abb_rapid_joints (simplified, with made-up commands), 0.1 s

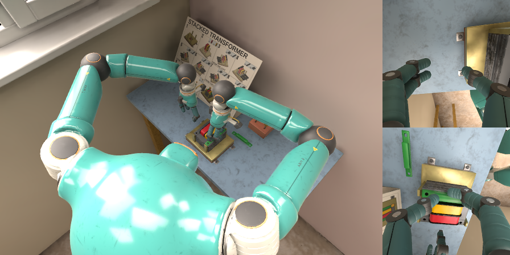R joints 77 41 -63 110 -97 96 96, 379 -60 108, -5 2 -100, -97 23 5, 25, tips 0 -20 143, 12 10 141, -12 34 147. L joints 89 45 -83 97 -91 79 -54, 451 91 77, 0 1 -100, -58 -82 0, 51, tips 0 35 145, 12 -33 147, -12 -33 146. Torso joints 485. Base. Camera -96 -183 916, 48 24 -84, 37 -93 -6
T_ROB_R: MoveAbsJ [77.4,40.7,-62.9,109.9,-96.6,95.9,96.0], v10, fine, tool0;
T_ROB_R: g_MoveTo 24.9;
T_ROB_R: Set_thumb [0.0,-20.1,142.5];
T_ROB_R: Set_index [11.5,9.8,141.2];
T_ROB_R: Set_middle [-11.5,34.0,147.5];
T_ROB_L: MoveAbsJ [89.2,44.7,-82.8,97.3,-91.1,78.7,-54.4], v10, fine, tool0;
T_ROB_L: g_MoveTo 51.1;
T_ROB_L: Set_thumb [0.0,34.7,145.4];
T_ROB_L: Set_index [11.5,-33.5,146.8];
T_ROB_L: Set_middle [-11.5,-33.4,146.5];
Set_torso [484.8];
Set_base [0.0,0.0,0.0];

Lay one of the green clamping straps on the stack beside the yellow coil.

T_ROB_R: MoveAbsJ [77.5,40.5,-63.0,110.4,-96.6,95.9,96.7], v30, fine, tool0;
T_ROB_R: g_MoveTo 33.9;
T_ROB_R: Set_thumb [0.0,-31.1,145.5];
T_ROB_R: Set_index [11.5,29.8,146.2];
T_ROB_R: Set_middle [-11.5,30.0,146.5];
T_ROB_L: Set_thumb [0.0,34.7,145.5];
T_ROB_L: Set_index [11.5,-32.7,146.3];
T_ROB_L: Set_middle [-11.5,-33.2,146.6];
Set_base [0.0,0.1,0.0];
